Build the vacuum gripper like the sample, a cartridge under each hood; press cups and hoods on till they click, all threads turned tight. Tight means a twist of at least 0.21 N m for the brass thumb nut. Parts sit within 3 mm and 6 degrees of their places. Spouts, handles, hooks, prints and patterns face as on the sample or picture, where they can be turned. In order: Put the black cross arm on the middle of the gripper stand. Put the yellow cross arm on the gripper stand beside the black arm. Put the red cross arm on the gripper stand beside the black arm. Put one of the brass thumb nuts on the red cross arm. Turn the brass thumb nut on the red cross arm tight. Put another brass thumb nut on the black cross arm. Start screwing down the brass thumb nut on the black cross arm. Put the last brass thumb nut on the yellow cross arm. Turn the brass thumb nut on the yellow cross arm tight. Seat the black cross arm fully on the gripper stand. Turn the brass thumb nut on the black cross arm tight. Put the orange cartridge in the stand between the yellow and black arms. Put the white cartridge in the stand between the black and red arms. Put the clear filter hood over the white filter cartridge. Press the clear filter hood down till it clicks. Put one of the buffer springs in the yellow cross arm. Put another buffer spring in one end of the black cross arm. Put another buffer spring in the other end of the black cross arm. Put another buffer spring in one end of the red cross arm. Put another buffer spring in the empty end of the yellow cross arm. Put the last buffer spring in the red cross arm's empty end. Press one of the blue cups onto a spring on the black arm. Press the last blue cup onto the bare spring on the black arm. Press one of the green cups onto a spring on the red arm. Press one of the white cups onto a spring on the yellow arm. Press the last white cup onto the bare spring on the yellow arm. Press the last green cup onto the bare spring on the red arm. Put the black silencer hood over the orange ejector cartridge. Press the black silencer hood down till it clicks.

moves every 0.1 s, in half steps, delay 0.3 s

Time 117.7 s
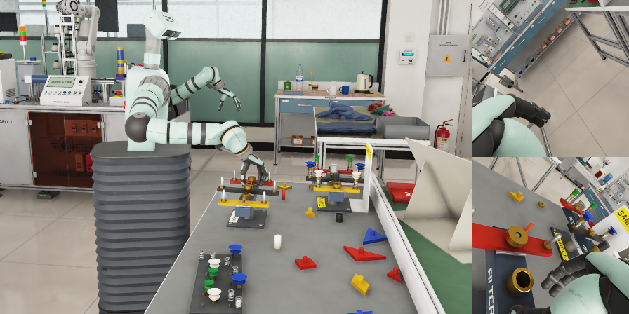C514 R520624651500600500584501554037t529515604i520564605m506565605e430574635 L493593883500600500400500503081t513510603i518411604m503410605e408586896

R503500474t486495501
R493502471t484493501
R485504469t482489501
R476506474t481485501
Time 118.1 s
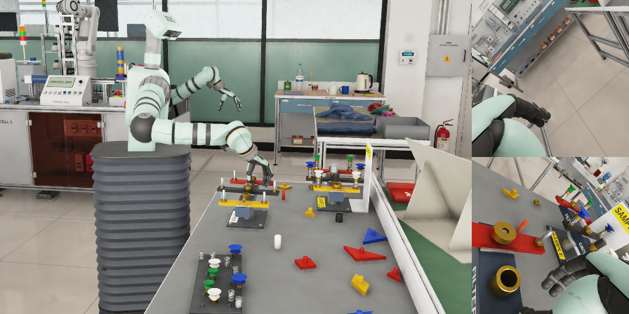C514 R523623649500600500585500553032t526520603i520564605m506565605e432575635 L493593883500600500400500503081t513510603i518411604m503410605e408586896

R472506483t479479501
R469508494t485474501
R471506502t492472501
Rt500475500
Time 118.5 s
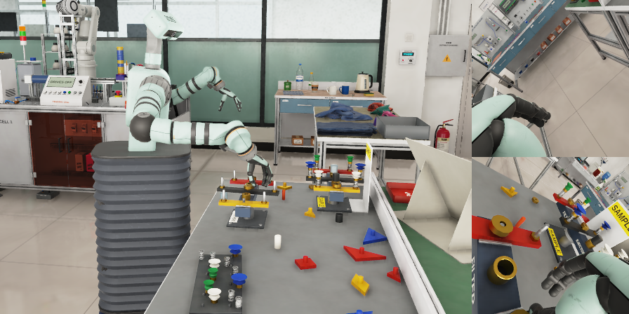C514 R521623646500600500585500553021t512531601i520564605m506565605e429574635 L494593883500600500400500503081t513510603i518411604m503410605e408586896

Rt508494501
Rt512507502
Rt511512502
Rt507510501
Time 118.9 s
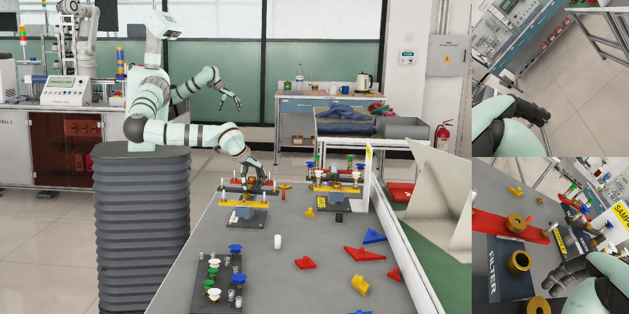C514 R516624645500600500584500554050t500502603i520564605m506565605e426574635 L493593882500600500400500503081t513510603i518411604m503410605e408586896

Rt504507500
Rt504508500
Rt504509500
R499496504t504509500
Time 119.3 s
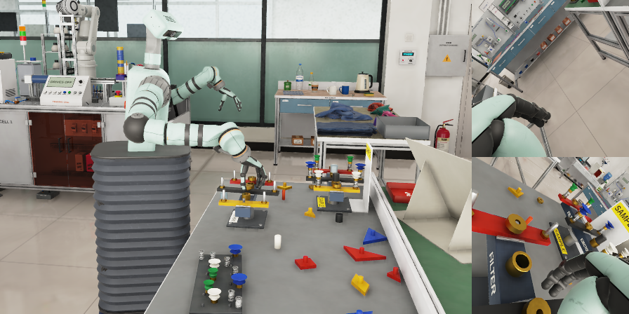C514 R517624645500600500584500554044t510508605i520564605m506565605e426574635 L493593883500600500400500503081t513510603i518411604m503410605e408586896

R498494513t505510499
R498492521t505511499
R503492526t506513499
R510494528t507515499
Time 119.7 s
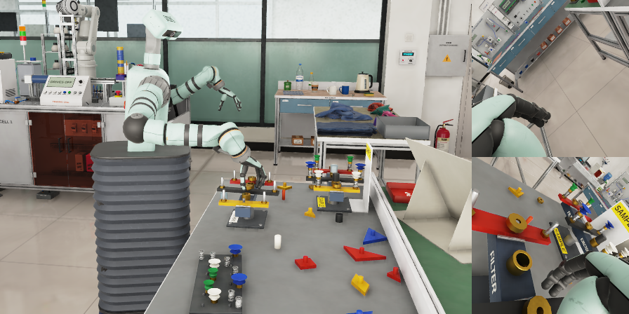C514 R516624645500600500584500554043t510509605i520564605m506565605e426574635 L493593882500600500400500503081t513510603i518411604m503410605e408586896

R517494524t509519499
R525494515t505522498
R528494502t499522498
R524498491t495512498
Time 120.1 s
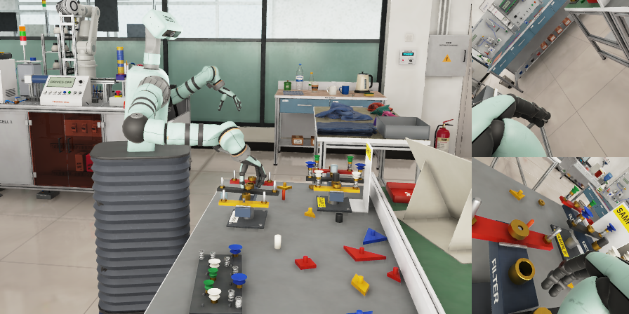C514 R517624649500600500584500554048t515504605i520564605m506565605e427574635 L493592882500600500400500503081t513510603i518411604m503410605e408586896

R513500482t495498501
R504498478t496490501
R494496479t497489502
R486496481t497489501
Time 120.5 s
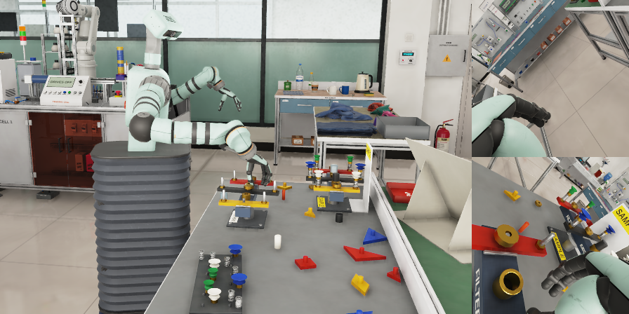C514 R522623650500600500584501554027t517525603i520564605m506565605e431574635 L494593883500600500400500503081t513510603i518411604m503410605e408586896

R479500485t497487501
R472502489t498484502
R470502498t501481502
R469502507t504477503
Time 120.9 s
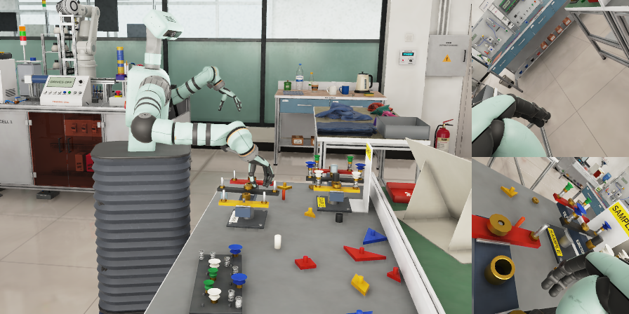C514 R522623645500600500584500554027t512525603i520564605m506565605e431574635 L494593883500600500400500503081t513510603i518411604m503410605e408586896

R473502514t508472503
R475502520t512468503
R481502522t516466503
R490502524t520465502
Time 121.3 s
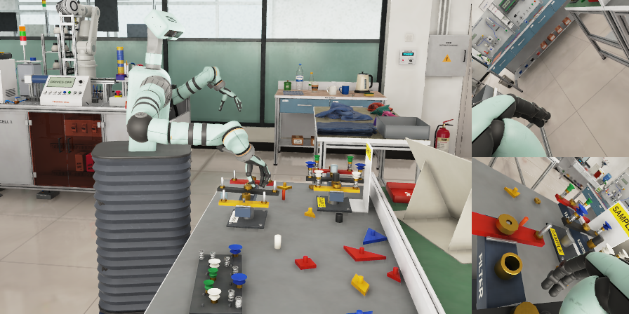C514 R519623646500600500584500554022t502530601i520564605m506565605e427574635 L494593883500600500400500503081t513510603i518411604m503410605e408586896

R497502520t526465502
R502502514t532468500
R504502505t534472499
R503504497t533477499
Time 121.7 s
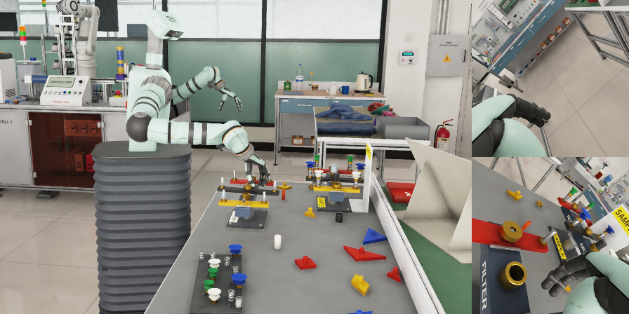C514 R520623649500600499583500555031t494521601i520564605m506565605e428573635 L494593882500600500400500503081t513510603i518411604m503410605e408586896

R499504488t531481498
R493504483t527485498
R484506482t522487497
R476506482t518487497
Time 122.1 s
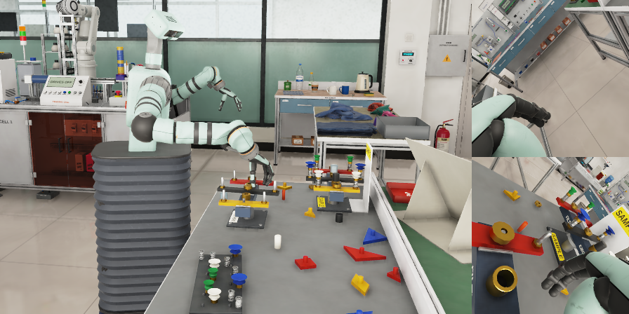C514 R524623649500600499583500556045t503507604i520564605m506565605e433574635 L494593882500600500400500503081t513510603i518411604m503410605e408586896

R468506484t514486497
R464506490t511484498
R463504500t512482498
R461504509t508479499
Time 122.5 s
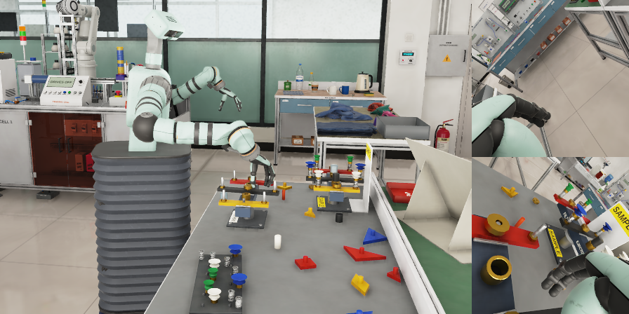C514 R523623645500600500584500555036t512516604i520564605m506565605e431574635 L494593883500600500400500503081t513510603i518411604m503410605e408586896

R465504516t513477500
R469502524t515477501
R478502525t518475502
R487502527t519476503
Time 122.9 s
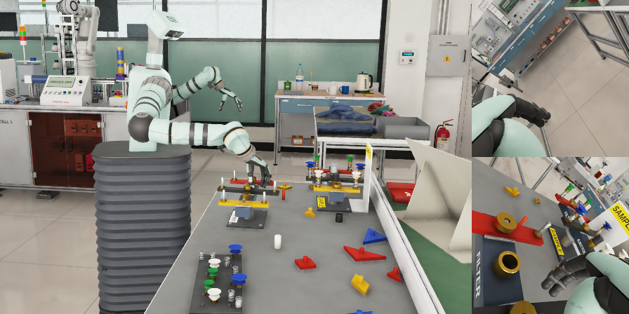C514 R520623645500600500584500555026t504526600i520564605m506565605e427573635 L494593882500600500400500503081t513510603i518411604m503410605e408586896

R495504524t519478503
R499504519t519482502
R503504510t519486502
R506504498
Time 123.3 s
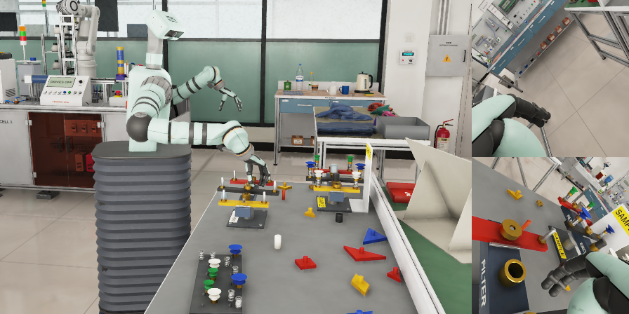C514 R520623649500600499583500556034t496518599i520564605m506565605e429573635 L494593882500600500400500503081t513510603i518411604m503410605e408586896

R505504490
R499504484t515494502
R492504481t512496501
R484506480t510496501
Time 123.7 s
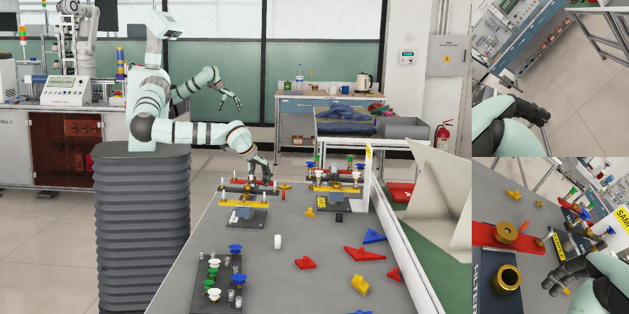C514 R523623649500600499583500555042t500510600i520564605m506565605e432574635 L493593883500600500400500503081t513510603i518411604m503410605e408586896

R477506484t508495501
R471506488
R468506497t507489502
R467506508
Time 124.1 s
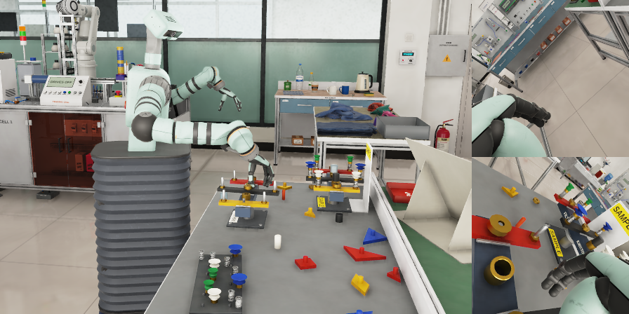C514 R522623646500600499584501554034t510518600i520564605m506565605e431573635 L494593883500600500400500503081t513510603i518411604m503410605e408586896

R471504515t509482503
R475504522t512479504
R483504526t513478505
R489504526t517478505
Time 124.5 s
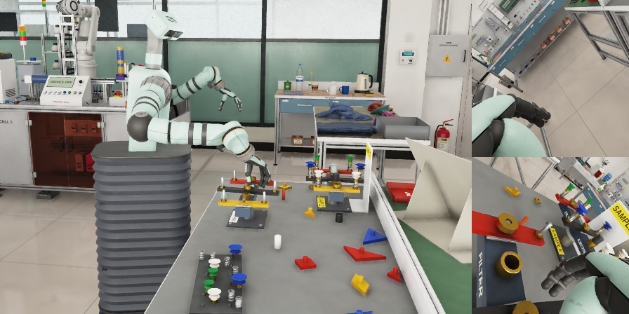C514 R519623646500600499584500554024t504528597i520564605m506565605e427573635 L494593883500600500400500503081t513510603i518411604m503410605e408586896

R499504523t518480504
R505504517t522483504
R508504506
R508504498t525491504
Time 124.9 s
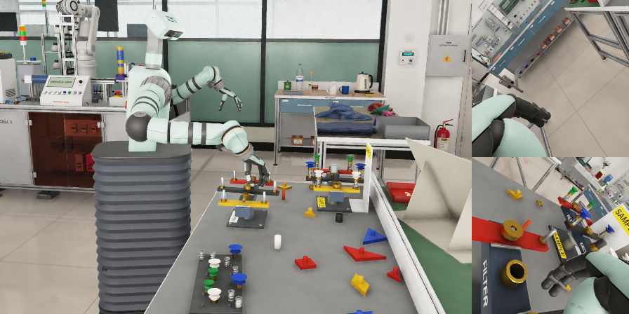C514 R519623649500600499584500555032t494520598i520564605m506565605e429573635 L494593882500600500400500503081t513510603i518411604m503410605e408586896

R505506490t524494503
R500506485t523497503
R491506484t520498502
R482506482t517499501
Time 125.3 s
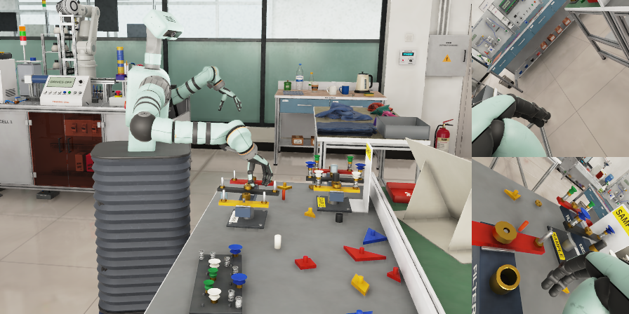C514 R522623649500600499583501555042t500510599i520564605m506565605e432573635 L493593882500600500400500503081t513510603i518411604m503410605e408586896

R475508486t515497501
R471508494t513494502
R468506503
R466506512t513486503
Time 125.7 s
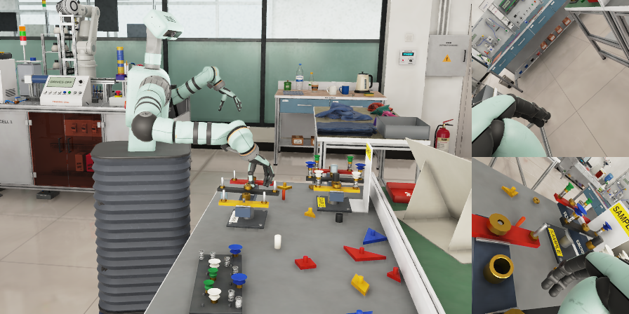C514 R523623645500600499584501555035t512517601i520564605m506565605e432573635 L494593883500600500400500503081t513510603i518411604m503410605e408586896

R470508519t515482503
R475508528t517478504
R482508532t520475504
R492508529t523475505
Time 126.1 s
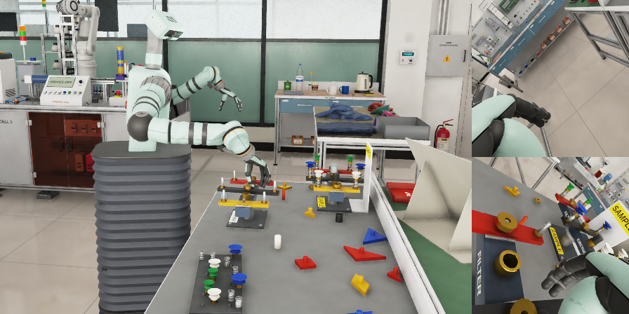C514 R520623645500600499584500554024t506528599i520564605m506565605e428573635 L494593882500600500400500503081t513510603i518411604m503410605e408586896

R498508523t525476504
R505506517t528480503
R510498512t531484502
R512486507t532489502
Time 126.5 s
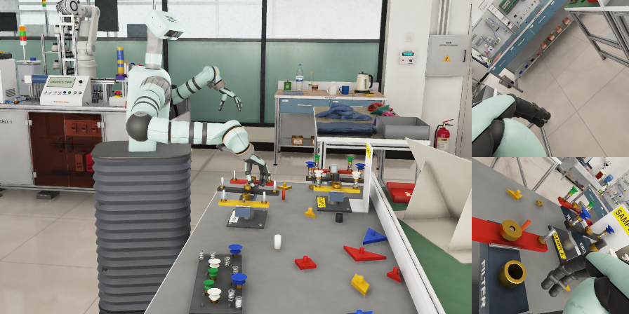C514 R520623649500600499583500555034t496518601i520564605m506565605e429572635 L494593882500600500400500503081t513510603i518411604m503410605e408586896

R499478490t532494501
R484476473t530499500
R480490468t525499499
R487508468t520496499
